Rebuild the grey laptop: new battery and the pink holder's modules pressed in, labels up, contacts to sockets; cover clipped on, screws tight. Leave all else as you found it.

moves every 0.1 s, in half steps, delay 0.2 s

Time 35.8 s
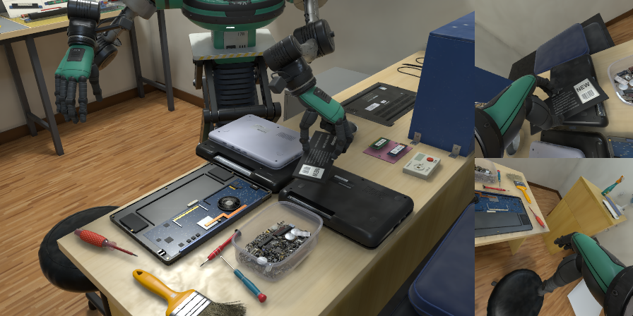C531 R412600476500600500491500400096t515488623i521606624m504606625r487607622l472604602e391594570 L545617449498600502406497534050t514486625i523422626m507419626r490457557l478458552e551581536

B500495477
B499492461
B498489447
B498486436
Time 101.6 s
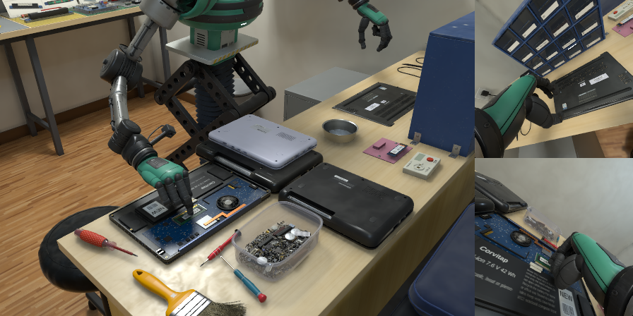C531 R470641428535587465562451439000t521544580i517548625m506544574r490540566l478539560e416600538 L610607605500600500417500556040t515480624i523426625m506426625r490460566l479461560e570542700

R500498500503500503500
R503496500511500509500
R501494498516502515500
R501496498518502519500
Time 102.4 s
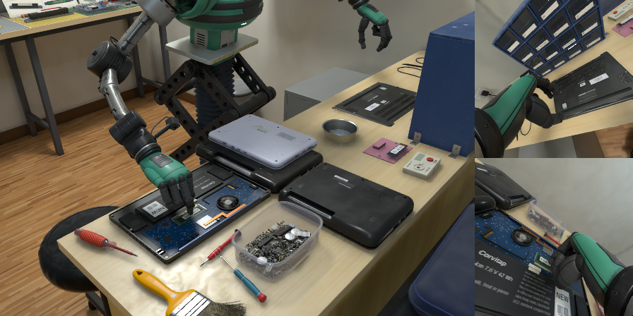C531 R470640428524594476566466434000t521544580i517548624m506544574r490540566l478539560e410592531 L610607605500600500417500556040t515480624i523426625m506426625r490460566l479461560e570542700

hold
R500498500
hold
R500504500
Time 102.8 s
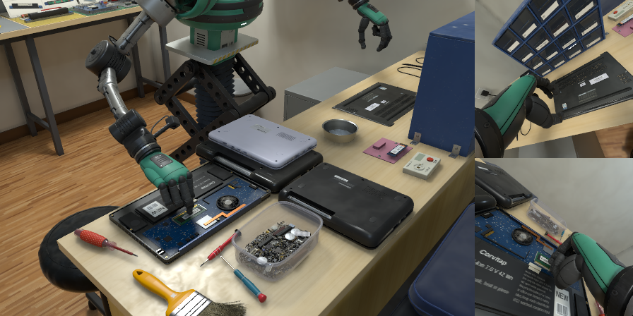C531 R470640429523595477567467433000t521544580i517548624m506544574r490540566l478539560e410591531 L610607605500600500417500556040t515480624i523426625m506426625r490460566l479461560e570542700

R500512500
R500516500
R498520499i499503501
hold
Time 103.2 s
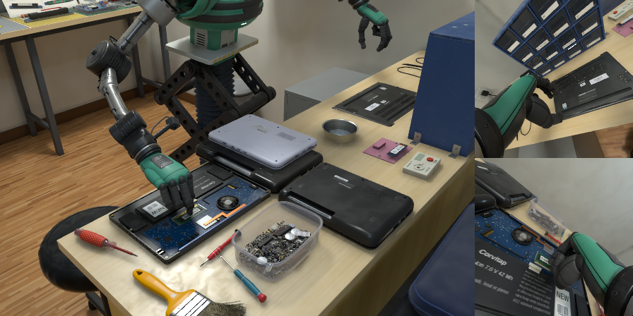C531 R470641428524594477567467433000t521544580i517547624m506544574r490540566l478539560e411592531 L610607605500600500417500556040t515480624i523426625m506426625r490460566l479461560e570542700

hold
R497522500
hold
hold
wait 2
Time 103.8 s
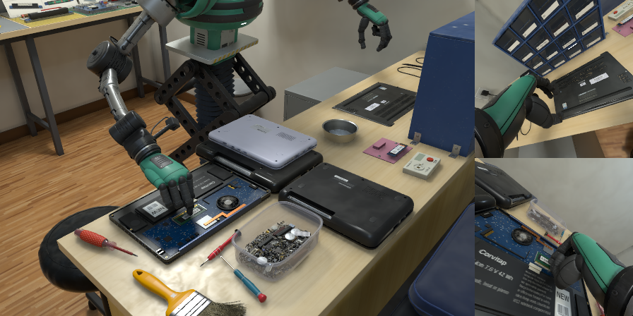C531 R470641428524594476566466434000t521544580i517547624m506544574r490540566l478539560e411592531 L610607606500600500417500556040t515480624i523426625m506426625r490460566l479461560e570542700

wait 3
Ri500502500
hold
hold
Ri500496499
Ri501495499
Ri500499500
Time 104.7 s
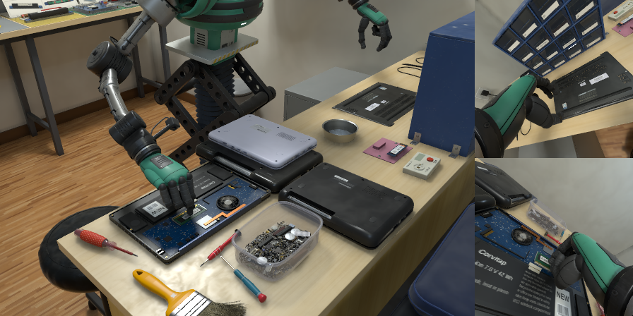C531 R470641428524594476566466434000t521544580i517548623m506544574r490540566l478539560e411592531 L610607606500600500417500556040t515480624i523426625m506426625r490460566l479461560e570542700

Ri501496498
R497516500i501495498
R497506503
R495500503498500499500i501494498
R492498507491498492500i501492497
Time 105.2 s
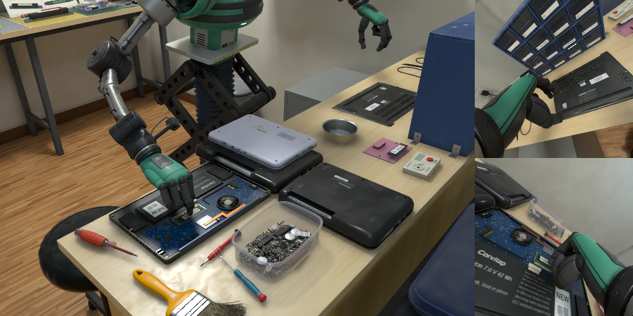C531 R470641428524594476567466433000t521544580i518546624m506544574r490540566l478539560e411592530 L610607605500600500417500556040t515480624i523426625m506426625r490460566l479461560e570542700

R491498508486498486500i501493497
R493500505483500483500i500499499
R496504502486502486500i499504502
Ri498508503
